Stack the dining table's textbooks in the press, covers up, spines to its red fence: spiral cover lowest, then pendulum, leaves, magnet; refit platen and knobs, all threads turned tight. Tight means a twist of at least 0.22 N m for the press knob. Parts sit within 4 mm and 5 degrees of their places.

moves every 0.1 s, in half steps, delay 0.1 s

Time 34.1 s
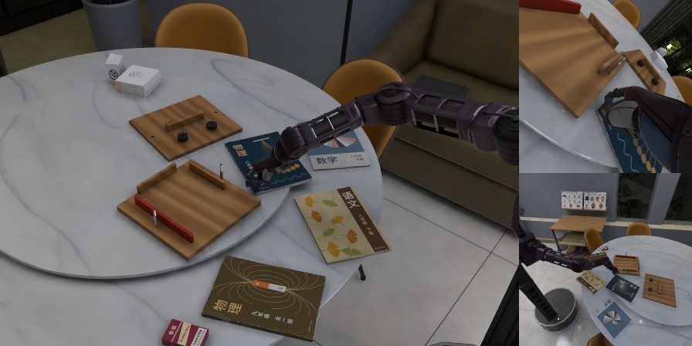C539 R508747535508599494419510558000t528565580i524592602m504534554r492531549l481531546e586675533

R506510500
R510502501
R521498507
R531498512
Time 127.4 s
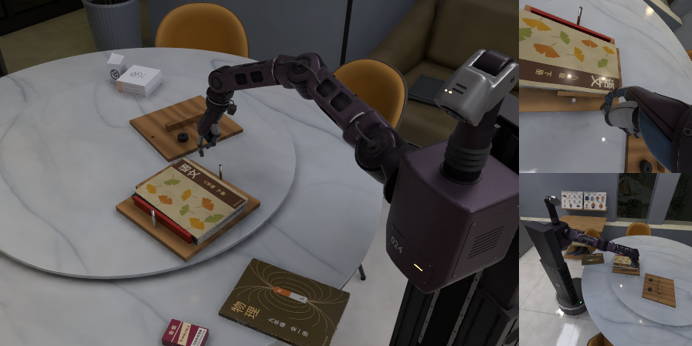C539 R474727558538592507409539483000t528565579i524593602m505534553r492531550l481531546e532655529

R498538496
R498524496
R497512492
R495504490
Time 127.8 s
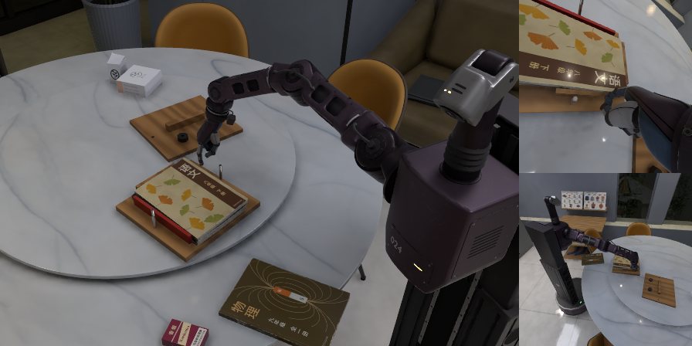C539 R473734558538592507409539483000t528565579i524593602m505534553r492531550l481531546e529658528

R491500487
R489498483
R491498483
R493496486
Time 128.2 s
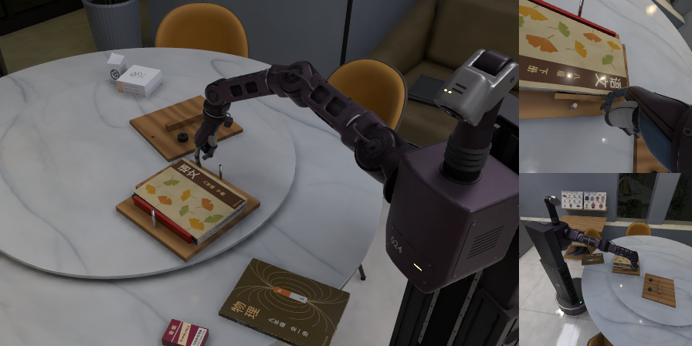C539 R471735556538592508409539483000t528565579i524592602m505534553r492531550l481531546e528659527

R500490496
R506482504
R511466507
R511452507
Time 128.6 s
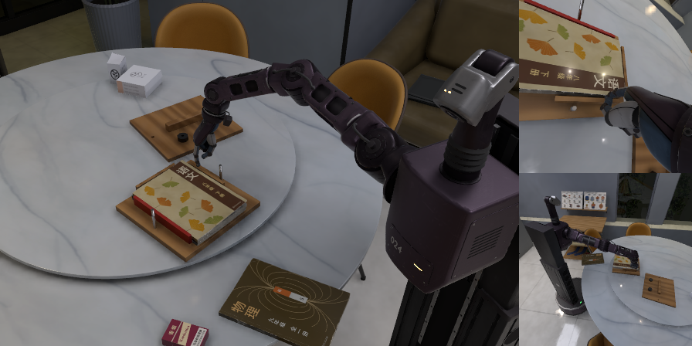C539 R472732556538592508409539483000t528565579i524592602m505534553r492531550l481531546e529658528

R508450505
R504460500
R502478498
R500492498
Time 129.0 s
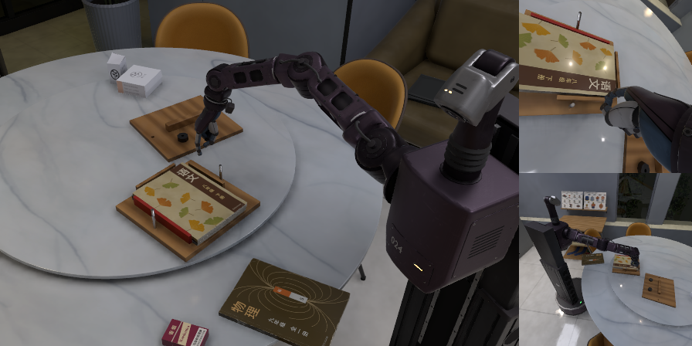C539 R473724557538592508409539483000t528565579i524593602m505534553r492531550l481531546e532654529

hold
hold
hold
R509502483498496502500
R518504465498492506500
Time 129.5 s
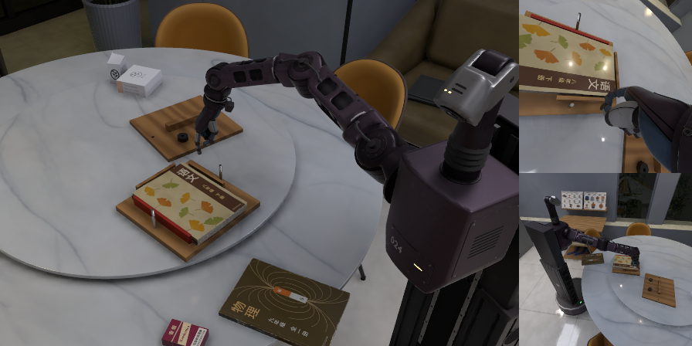C539 R473723557538592508409539483000t528565579i524593602m505534553r492531550l481531546e532654529

R530506440497486510500
R542510419495482512500
R551514404493478515500
R553516398491476517500
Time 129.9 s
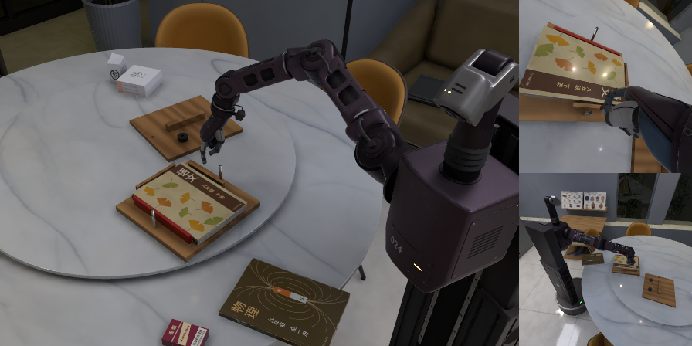C539 R478725546531595509409533474000t528565579i524593602m505534553r492531550l481531546e541646532

R553516396491476517500
R553516396491476517500
R551516400491476517500
R548514408493478515500
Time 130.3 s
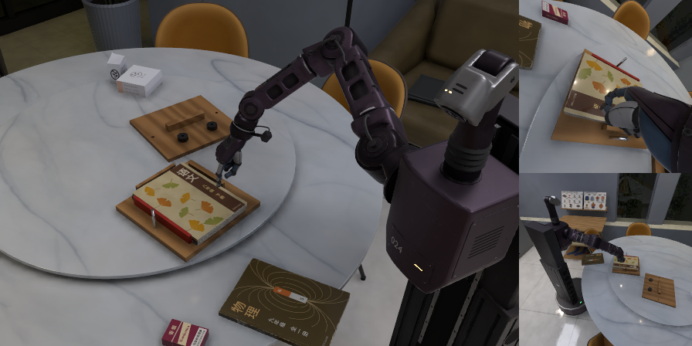C539 R488729526518598508412520457000t528565579i524593602m505534553r492531550l481531546e552639533

R535510429495484510500
R524508450495488508500
R510504473
hold
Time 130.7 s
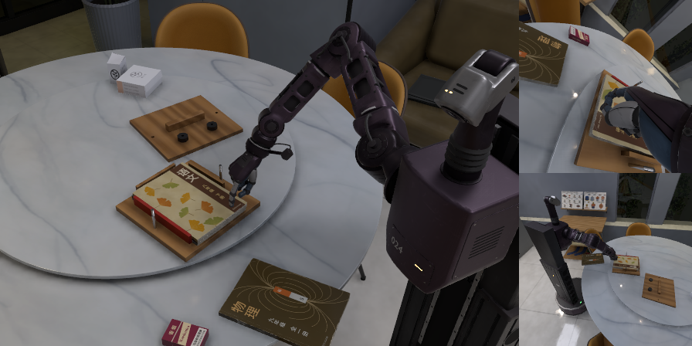C539 R496731511509599506417511446000t528565579i524593602m505534553r492531550l481531546e555637533

R500500496
hold
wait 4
R498500498
hold
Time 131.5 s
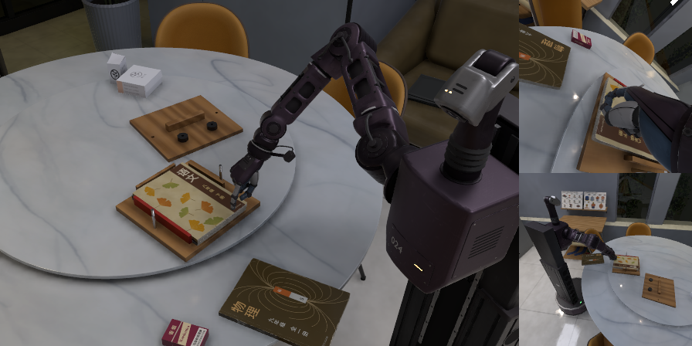C539 R496731510508600505417510445000t528565579i524593602m505534553r492531550l481531546e555637533

hold
hold
R500512496
R500528496
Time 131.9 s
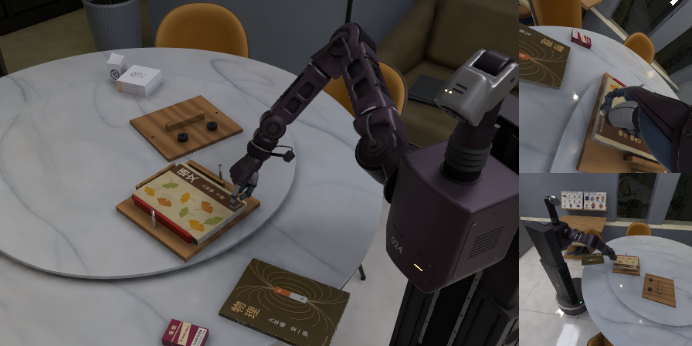C539 R496731510508600505417510445000t528565579i524593602m505534553r492531550l481531546e555638533

R500542498
R498546498
R498536498
R496522500
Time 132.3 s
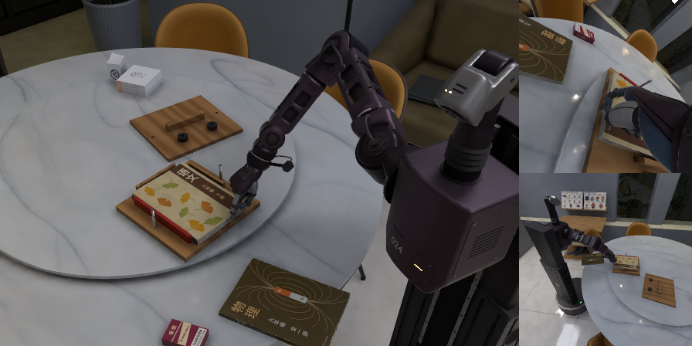C539 R496740510508600505417510445000t528565579i524593602m505534553r492531550l481531546e551642533

R494508502
R490502505
R490500507
R490498507
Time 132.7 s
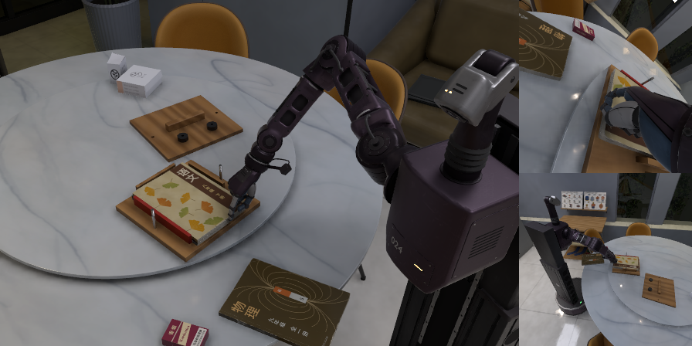C539 R494742511508600505417510445000t528565579i524592602m505534553r492531550l481531546e550645534

R494492502i499500500
R504484494
R509468489
R511454487
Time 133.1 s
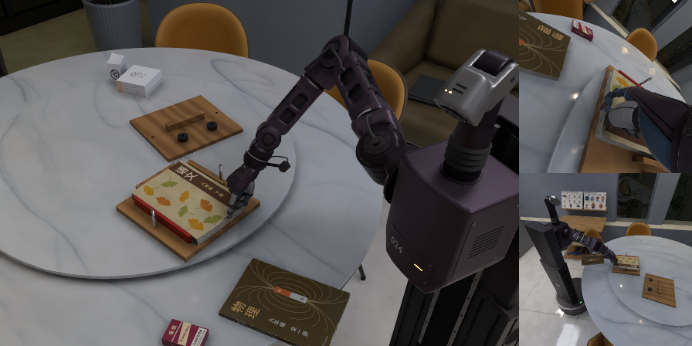C539 R494740511508600505417510445000t528565579i524592602m505534553r492531550l481531546e551645534

R507452491
R504460494
R502478496
R500492496
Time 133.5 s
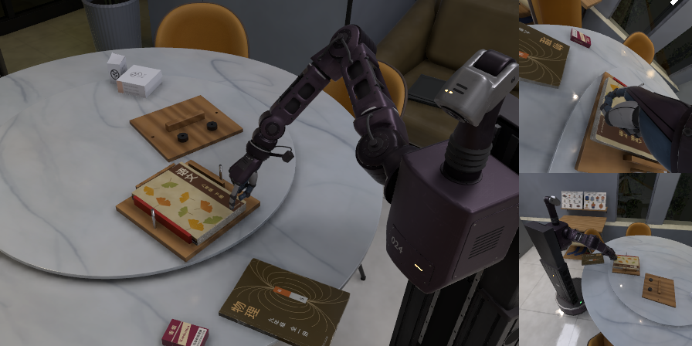C539 R495731510508600506417510445000t528565579i524592602m505534553r492531550l481531546e555639533

hold
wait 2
Rt500499502m500500501
Rt499487513i498499501m500498510r500499504l501500501
Rt494463526i496498502m500509535r500499523l501497512
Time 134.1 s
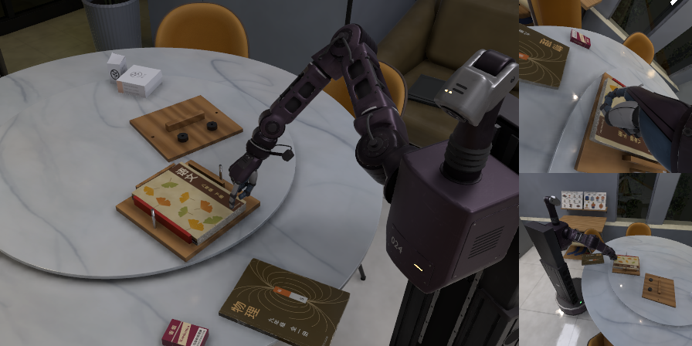C539 R495731510508600505417510445000t528565580i524592602m505533554r492531550l481531546e556638533

Rt489440523i495497502m499535547r498518546l500506534
Rt488440511i496497502m499555538r497554546l495534543
Rt490458500m499547517r498554528l494556527
Rt494479496r500536506l496549505
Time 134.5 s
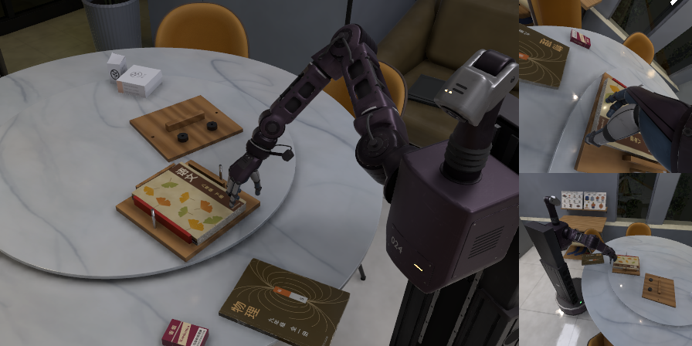C539 R495731510508600505417510445066t517503606i519590604m504573605r489563602l481549589e556638533

Rm500509499r500515498
Rt499497499r500509499l500509496
B499502500
Rl500502499 B497508498
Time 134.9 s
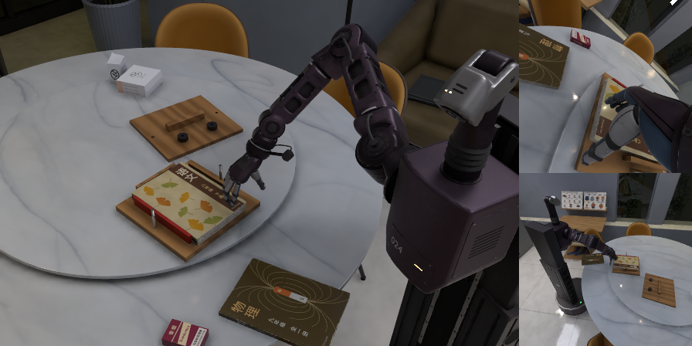C539 R495731510508600505417510445081t513490603i518588605m503589605r489589602l477587586e556638533

B493516496
B489525493
B486533492
B483541490
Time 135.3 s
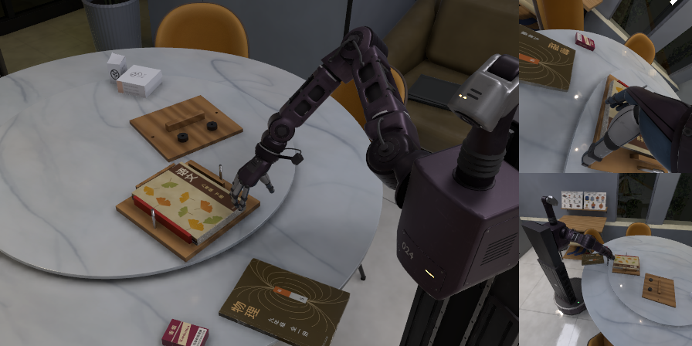C539 R503731506508600505416510446081t513490603i518588605m503589605r489591603l477588586e562638529

B480547488
B478552486
B476557485
B475561484
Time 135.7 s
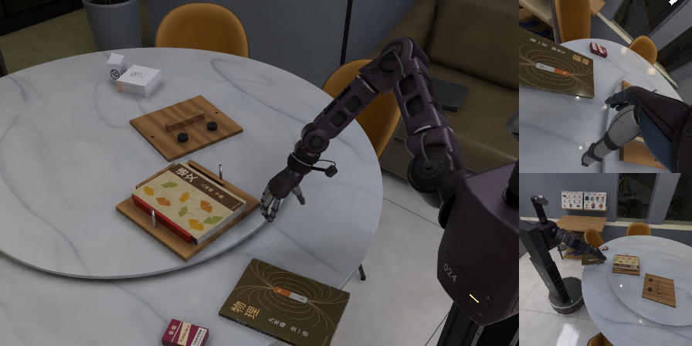C539 R523731495508600505414510449081t513490603i518588605m503589605r489591603l477588586e582638517

B474564484
B473565484
B473565484
B473565483
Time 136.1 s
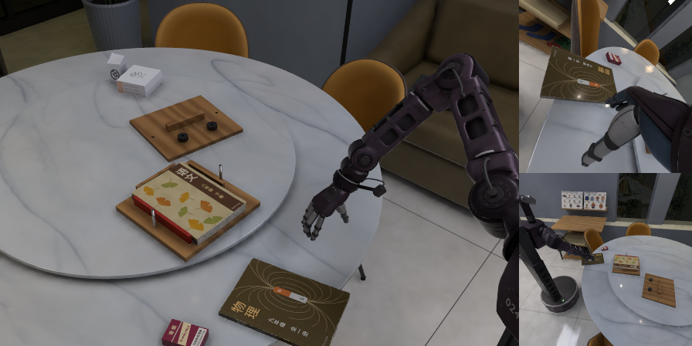C539 R552731477509600504412510454081t513490603i518588605m503589605r489591603l477588586e614638493

B474563484
B476559485
B478554486
B479550487
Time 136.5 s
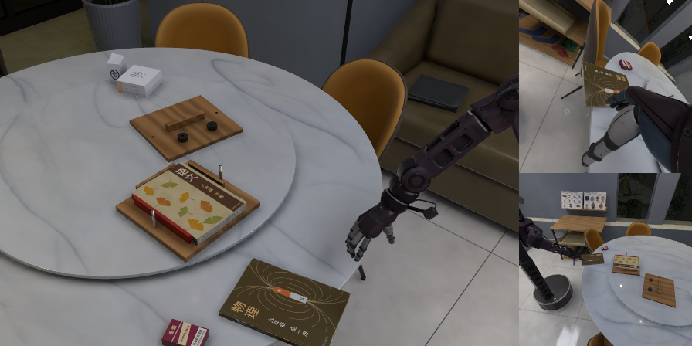C539 R573731463509600504410510458081t513490603i518588605m503589605r489591603l477588586e633638479

B482543489
B485535491
B488527493
B492519495
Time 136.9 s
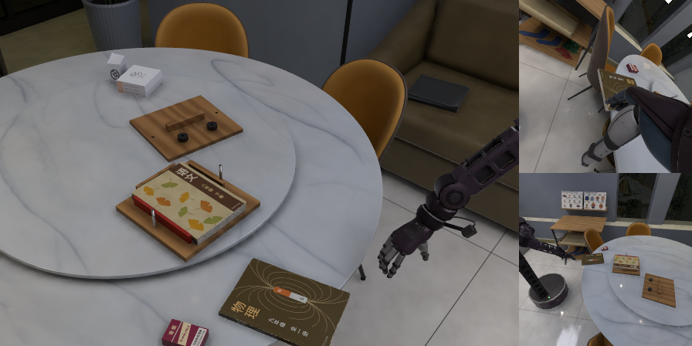C539 R588731451509600504409510460081t513490603i518588605m503589605r489591603l477588586e650638464

B496511497
hold
hold
hold
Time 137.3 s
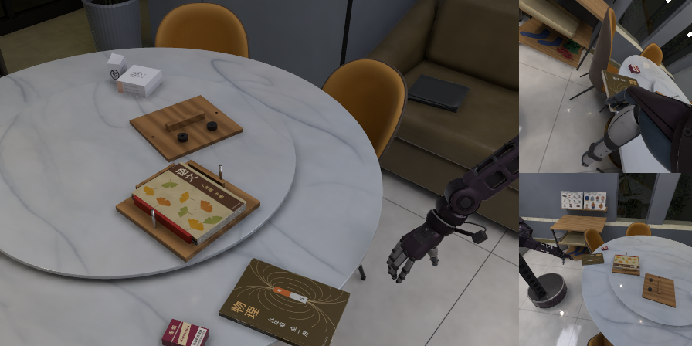C539 R591731449509600504408510461081t513490603i518588605m503589605r489591603l477588586e655639460

hold
hold
hold
R500502494504494498500
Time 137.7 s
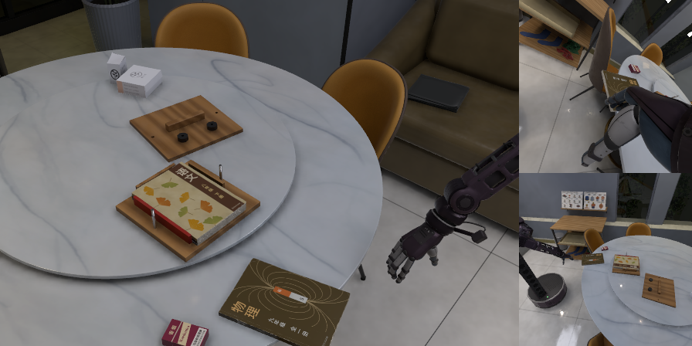C539 R591731449509600504408510461081t513490603i518588605m503589605r489591603l477588586e655638460

R503508492510480495500
R507514485516466493500
R509518483521452490500e478508504
R511522485529440490500e468510502
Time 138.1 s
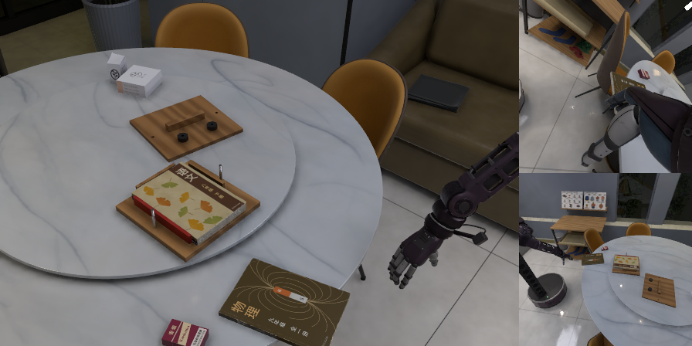C539 R592733448511599513417516447081t513490603i518588605m503589605r489591603l477588586e652638460

R511526489537428487500e464512503
R508528493543420487500
R498526500547414489500
R488524505550410492500
